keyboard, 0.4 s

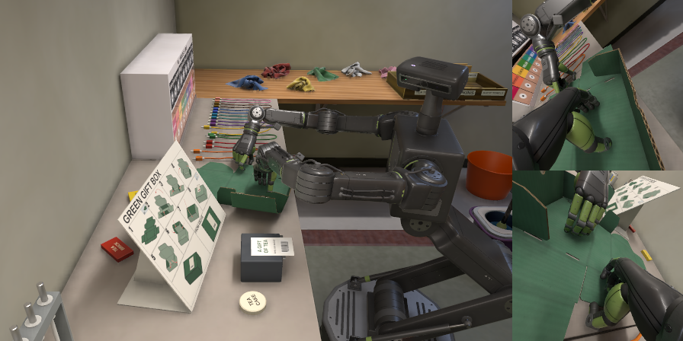R -24 805 1462, -4 100 -8, -39 -9 -92, 31, tips 16 15 107, 16 78 107, 6 44 74, -10 40 66, -21 39 60. L 59 787 1287, -1 100 0, 7 0 -100, 68, tips 15 -6 124, 21 -88 125, 4 -89 125, -13 -89 121, -27 -91 108. Base. Camera 804, 1 49 87, 100 -2 0

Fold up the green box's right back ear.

R> a4 r4 s3 x13 thumb -1 3 -1
